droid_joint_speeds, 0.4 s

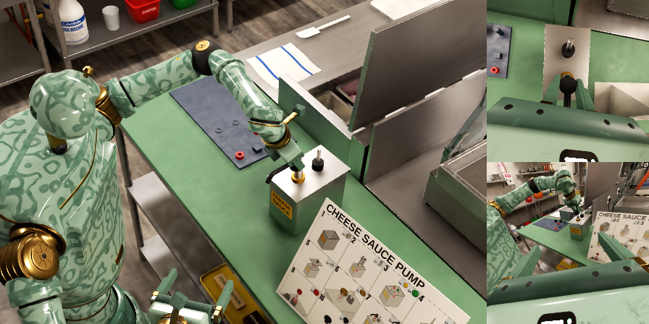R joints 43 46 8 108 -91 104 -72, 436 -249 351, 17 97 -19, 98 -16 11, 110. L joints 117 33 -101 92 -138 113 57, 586 222 238, 36 29 -89, 61 -79 -1, 29. Torso joints 328. Base. Camera 641 -960 1450, -11 69 -72, 99 15 -1

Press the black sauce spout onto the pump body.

[0.00, 0.00, 0.00, 0.00, 0.00, 0.00, 0.00, 0.00, -0.09, 0.03, -0.01, -0.01, -0.05, -0.10, 0.04, 0.99, 0.000, 0.000, 0.000, 0.000]
